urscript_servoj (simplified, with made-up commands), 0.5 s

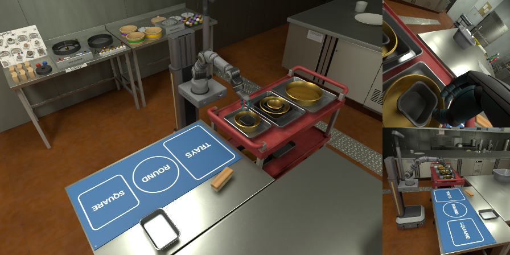R joints 22 32 18 61 -4 52 -9, 632 -81 998, 0 0 -100, 100 1 0, 24, tips 13 20 104, 18 57 105, 3 57 105. Torso joints 436. Base. Camera 1537 -1054 1990, -63 41 -66, 57 82 -5
servoj([0.3858, 0.5575, 0.3090, 1.0630, -0.0678, 0.9033, -0.1609])
rq_move(178)
set_thumb([0.013, 0.020, 0.104])
set_index([0.018, 0.057, 0.105])
set_middle([0.003, 0.057, 0.105])
set_torso([0.436])
set_base([0.000, 0.000, 0.0000])

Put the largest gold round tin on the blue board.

rq_move(179)
set_thumb([0.013, 0.021, 0.104])
set_middle([0.003, 0.056, 0.105])
set_base([-0.017, 0.160, -0.0010])
